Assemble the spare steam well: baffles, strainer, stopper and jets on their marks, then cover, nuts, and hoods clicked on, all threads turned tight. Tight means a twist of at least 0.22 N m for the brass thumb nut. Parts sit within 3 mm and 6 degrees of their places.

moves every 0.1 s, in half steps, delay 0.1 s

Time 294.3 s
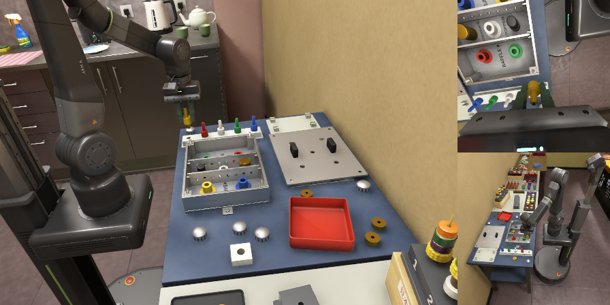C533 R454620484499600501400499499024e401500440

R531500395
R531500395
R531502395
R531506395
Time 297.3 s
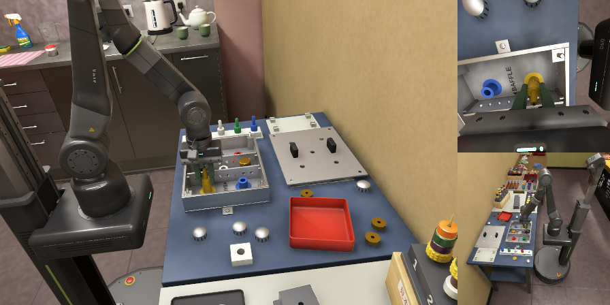C533 R470644433500600500400500499024e427504439

hold
R498504500500500498510
hold
hold
hold
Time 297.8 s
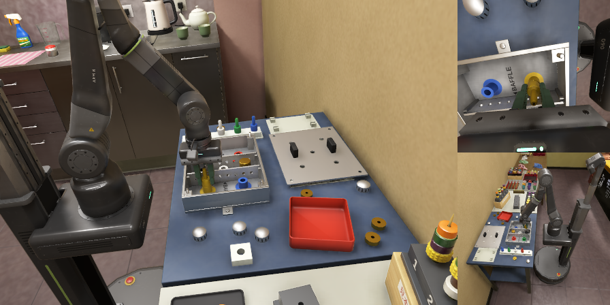C533 R470644433500600500400500499024e426504439

hold
hold
R500490500
R500474500
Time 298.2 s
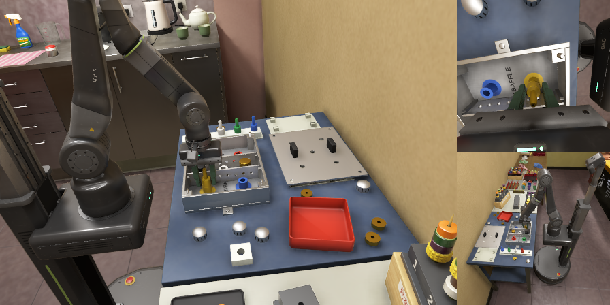C533 R470645433500600500400500499034e427505439

R500452512500498500508
R501432533
R504430557500496500500
R507448580500494502500
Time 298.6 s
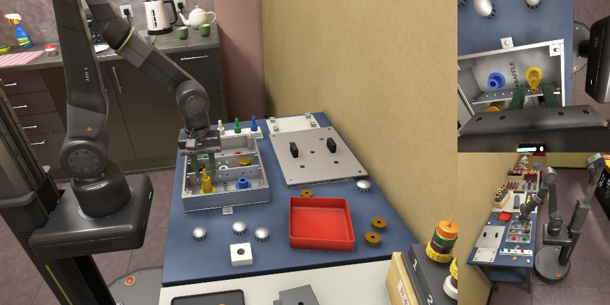C533 R470636436501600500400501498034e416501437

R511470596500492502500
R514488603500492500500
R512498603500492500500
R511500605502492500500
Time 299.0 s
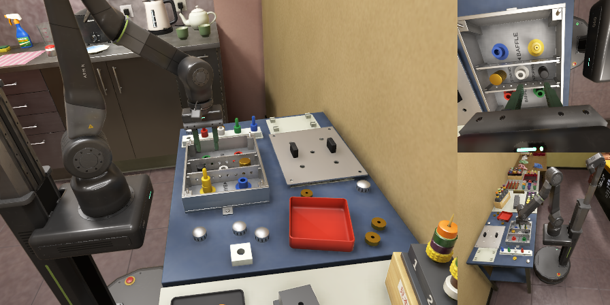C533 R472628453500600500400500494042e412501441

R511500605502492500500
R511502605502492500500
R511502605502492500500
R512502603502492500500
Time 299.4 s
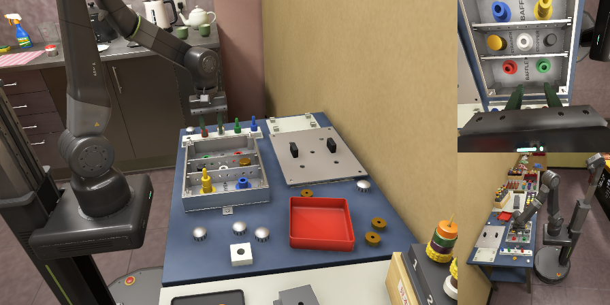C533 R474628475500600499401500488042e416503450

R512502601502492500500
R512504599502492500500
R508506584500494500500
R506508559500496500500
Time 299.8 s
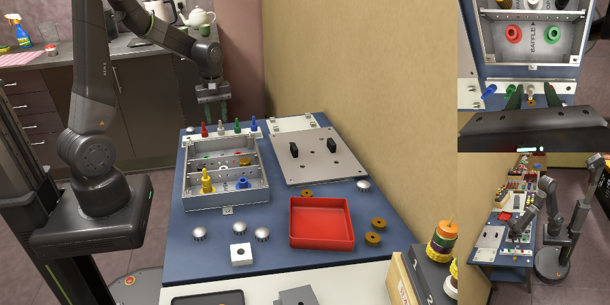C533 R477628500500600500402500481042e421507461

R501506533
R501504510
hold
hold
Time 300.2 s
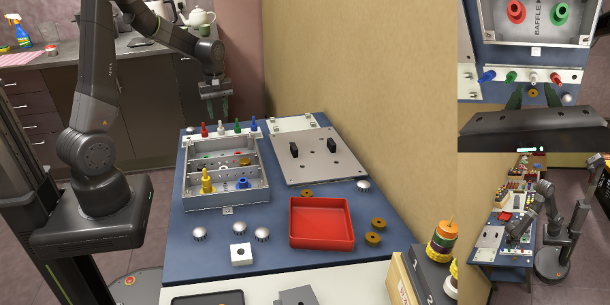C533 R478630509500600499402500480042e423510467

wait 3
R499498496
hold
R499498496
hold
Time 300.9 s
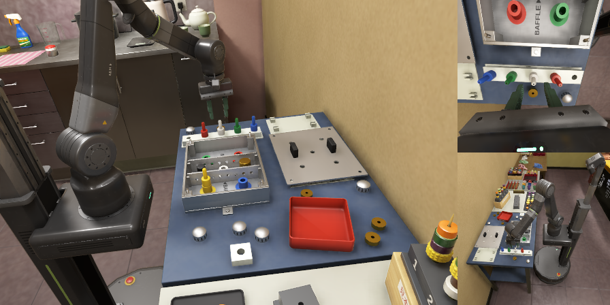C533 R478630509500600500402500480042e423510467

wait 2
R498518498
R499538496
R501556496
R500560498
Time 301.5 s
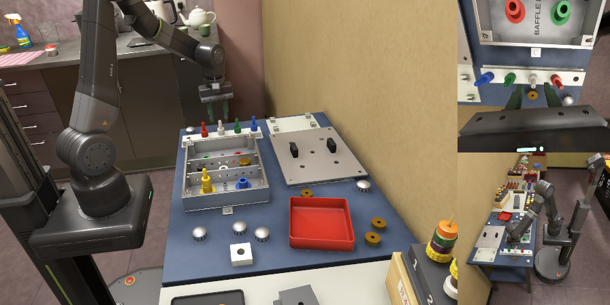C533 R478634509500600500402500480042e425511469

R498552498
R498538498502500498460
R498520498502500498460
R498506498500500500460
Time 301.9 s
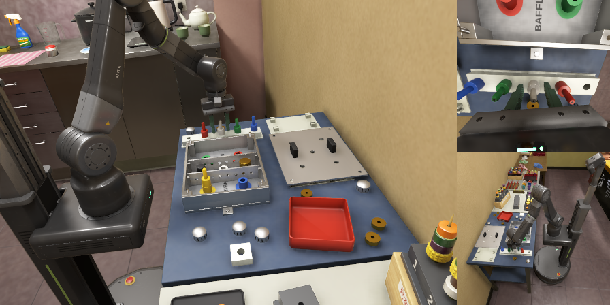C533 R478645509500600500402500480042e430515475

R498500498500500500466
hold
hold
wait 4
R500478498
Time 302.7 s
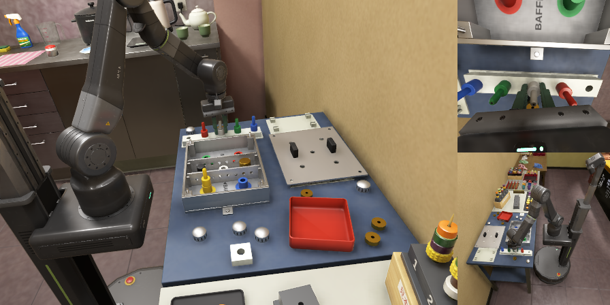C533 R478646508500600500402500480024e430516475

R500454498
R499424494
R498406486
R500408458
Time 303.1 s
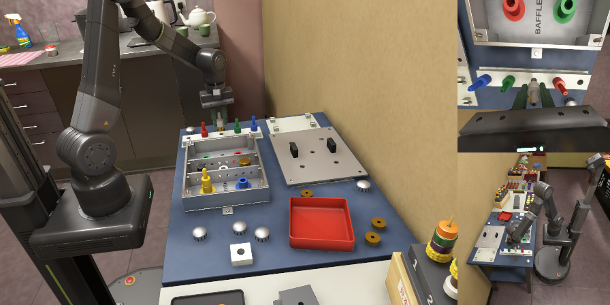C533 R478637508500600500402500480024e426512470

R504424428
R505450406
R505474394
R506490388
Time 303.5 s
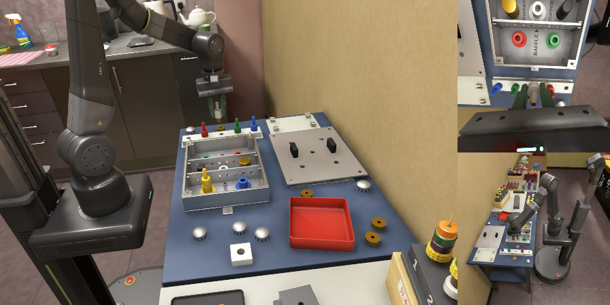C533 R479621492500600501402500480024e418505455

R506498386
R506502388
R506510390
R505526394
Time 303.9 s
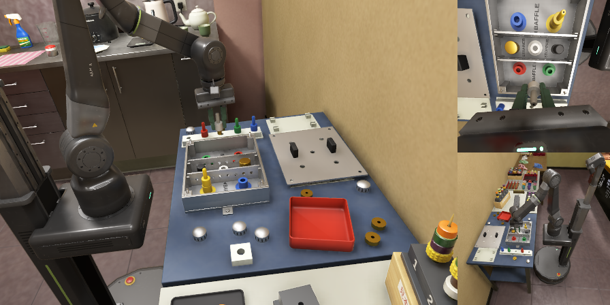C533 R481620468500600501402500480024e415502445

R505542406
R504548440
R502544474
R499528492
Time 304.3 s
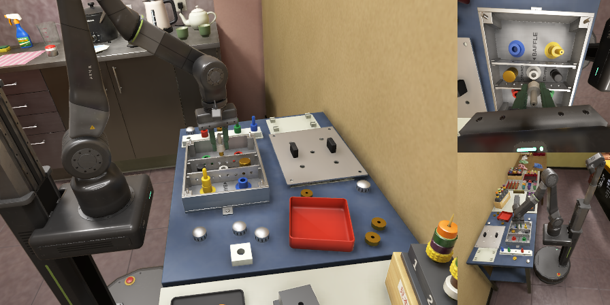C533 R482629452500600501402500480024e418502441

R498512498
hold
R500500500
R500500500
hold
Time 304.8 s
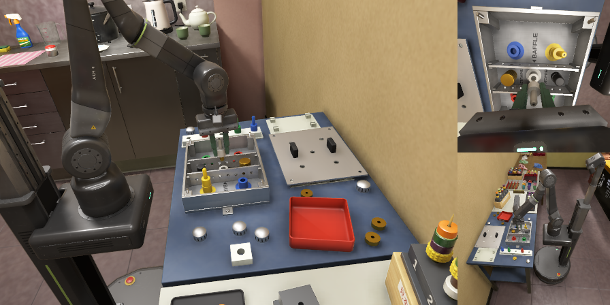C533 R482632451500600500402500480024e422503443

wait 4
R500500502
hold
hold
R498498500
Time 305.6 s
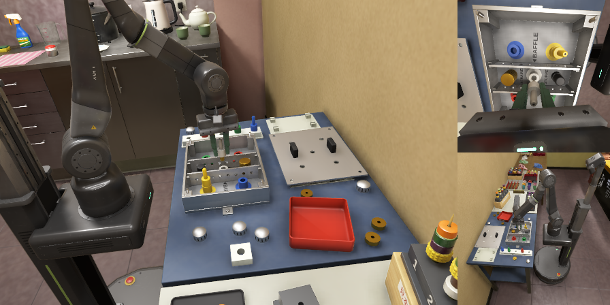C533 R482632451500600500402500480024e422503443

hold
R498506500
R498522500
R500532498
R500536498
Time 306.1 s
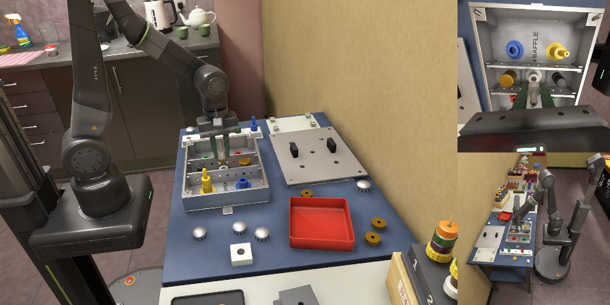C533 R482635452500600500402500480024e423504444

R498534498
R496528499
R498524500
R498522500
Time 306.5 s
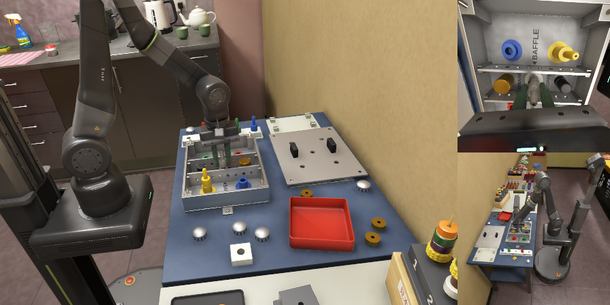C533 R482642451500600500402500480024e430506446

R500516500
hold
hold
R498504500500500500510
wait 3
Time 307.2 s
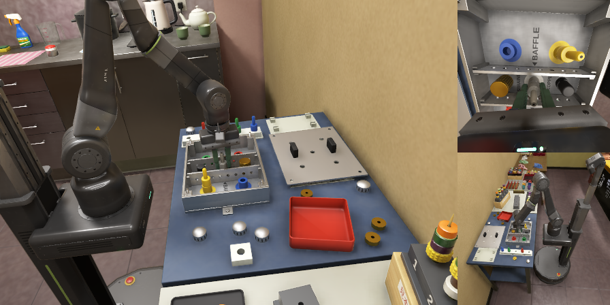C533 R482644452500600500402500480024e432508447

hold
hold
R500496498
R500480498
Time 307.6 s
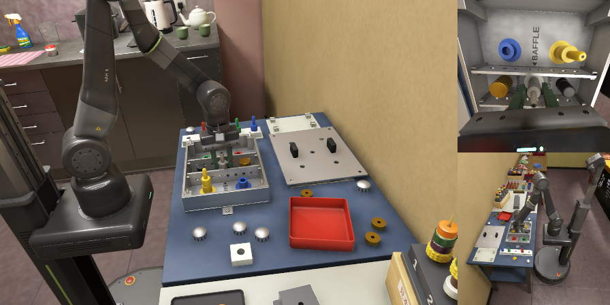C533 R482645452500600500402500480034e433508448

R500462502
R500438512500498500500
R504422527500496500508
R509428554500492500500
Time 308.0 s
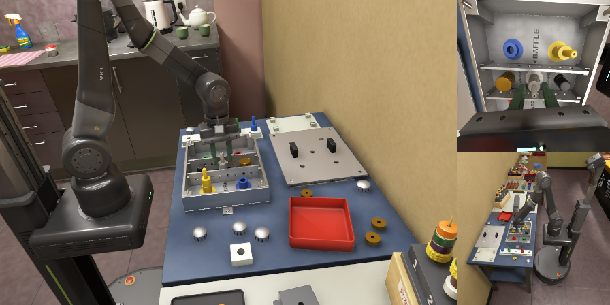C533 R482637453500600500402500479034e427505445

R515448577500488500500
R519472594500486500500
R520488598500486500500
R520496600500484500500
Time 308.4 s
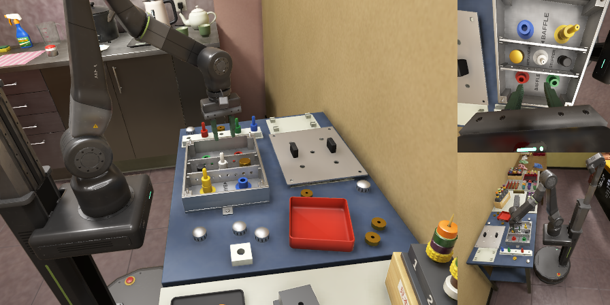C533 R485626468500600500404500471042e421504447

R520498600502484500500
R518500600502486500500
R518502600502486500500
R519506596500486500500
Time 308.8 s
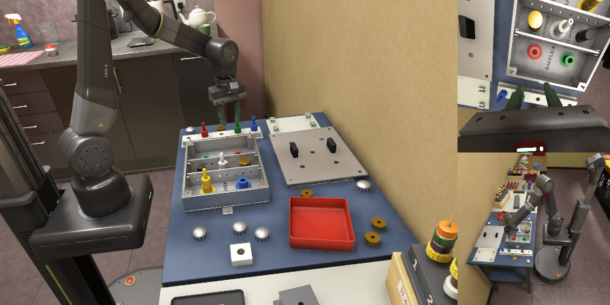C533 R489625487500600500408500462042e426507458

R518510587500486500500
R511516562502490500500
R507518535
R502512514502498498500
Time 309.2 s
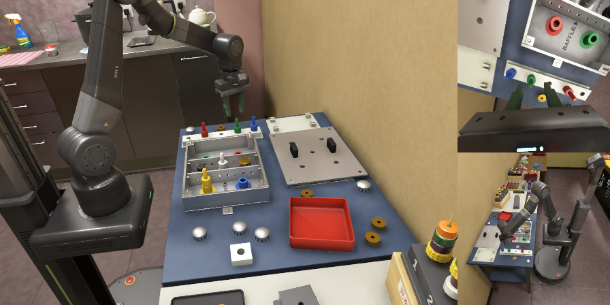C533 R493628508500600499412499452042e431513468

hold
R498500498
R499500496
hold
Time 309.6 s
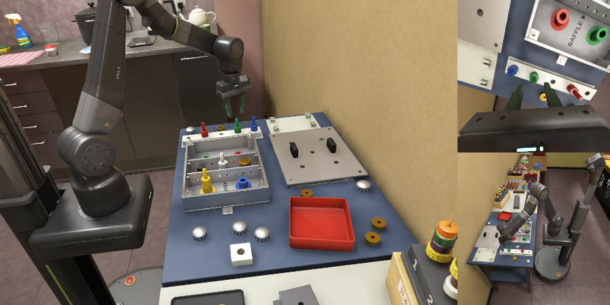C533 R494630510500600500413500451042e432514470

R498500498
hold
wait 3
R499498496
hold
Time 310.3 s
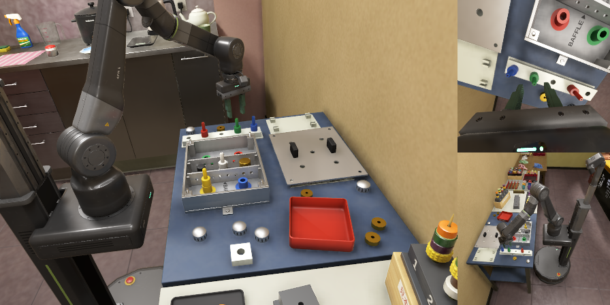C533 R494630510500600500413500451042e432514470

hold
hold
R499516496
R499536496
R498554498
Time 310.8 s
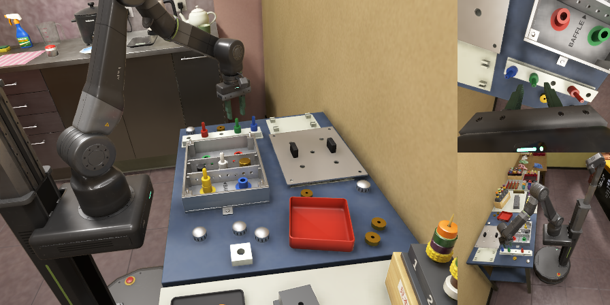C533 R494633510500600500413500451042e433515471

R498560498
R498552498
R498538498500500500460
R498520498500500500460
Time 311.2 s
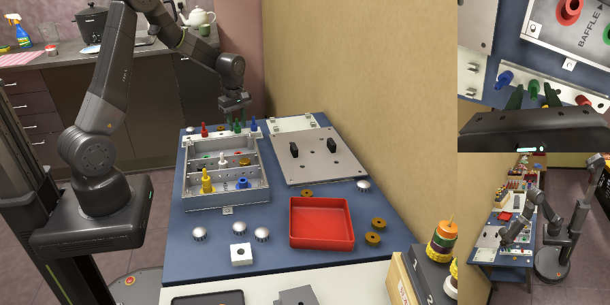C533 R494644510500600500413500451042e438519475

R498506498500500500460
hold
R498498498500500500468
hold
